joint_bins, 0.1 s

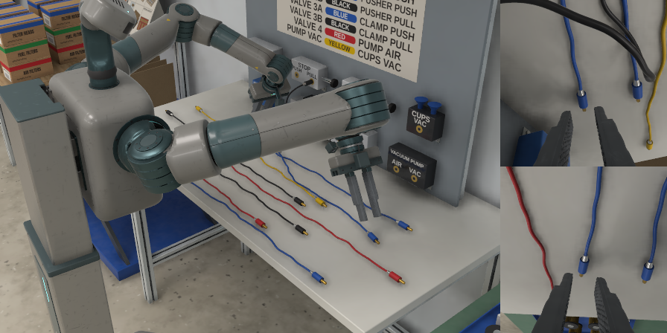R joints 108 31 -129 102 -90 92 -17, 586 -337 63, -8 -57 -82, 99 -13 0, 30. L joints 100 31 -118 90 -103 95 -38, 677 342 60, 6 57 -82, -99 12 0, 30. Torso joints 691. Base. Camera -313 -1286 979, 43 74 -51, 85 -52 -3

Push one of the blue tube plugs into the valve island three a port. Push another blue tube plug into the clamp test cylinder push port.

128 128 128 128 128 128 128 59 128 128 128 128 128 128 128 59 128 128 128 128
